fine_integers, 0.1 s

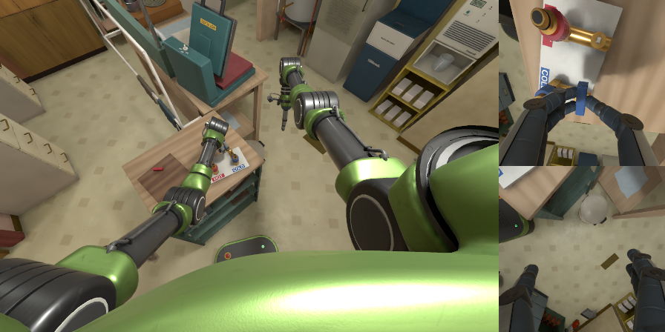R 690 -328 202, 10 -2 -100, 97 -21 10, 126, tips 0 -75 146, 12 74 147, -12 74 147. L 634 -3 101, -7 -13 -99, 91 40 -12, 7, tips 0 11 144, 12 -13 146, -12 -13 146. Base. Camera 97 -16 956, 42 -10 -90, -23 -97 0
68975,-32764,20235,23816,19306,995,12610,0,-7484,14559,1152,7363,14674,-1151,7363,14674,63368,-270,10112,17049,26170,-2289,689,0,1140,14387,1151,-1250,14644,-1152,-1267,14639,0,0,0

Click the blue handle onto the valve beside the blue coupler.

68970,-32766,20234,23814,19305,993,12610,0,-7483,14560,1152,7360,14675,-1152,7360,14675,63885,-3422,9753,19076,24514,-2563,0,0,-1985,12424,1152,1874,12810,-1151,1803,12906,11,2,-2
